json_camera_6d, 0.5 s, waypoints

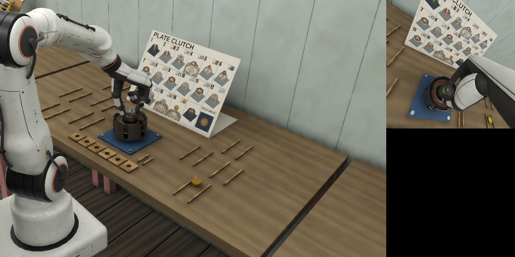R -211 -64 1424, -7 87 49, 79 -26 56, 19, tips 21 38 177, 22 94 178, 9 62 106, -14 57 94, -30 55 84. Base. Camera 802, 7 -86 -51
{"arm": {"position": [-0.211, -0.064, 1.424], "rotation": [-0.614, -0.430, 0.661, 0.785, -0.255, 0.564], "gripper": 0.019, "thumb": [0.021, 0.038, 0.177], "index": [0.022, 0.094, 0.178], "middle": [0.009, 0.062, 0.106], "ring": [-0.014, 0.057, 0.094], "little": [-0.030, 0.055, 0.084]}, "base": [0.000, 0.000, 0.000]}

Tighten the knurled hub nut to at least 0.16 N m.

{"arm": {"position": [-0.211, -0.065, 1.424], "rotation": [-0.250, -0.511, 0.822, 0.965, -0.063, 0.254], "gripper": 0.000, "thumb": [0.023, 0.050, 0.174], "index": [0.023, 0.082, 0.175], "middle": [0.009, 0.062, 0.099], "ring": [-0.014, 0.057, 0.088], "little": [-0.029, 0.057, 0.078]}, "base": [0.000, 0.000, 0.000]}
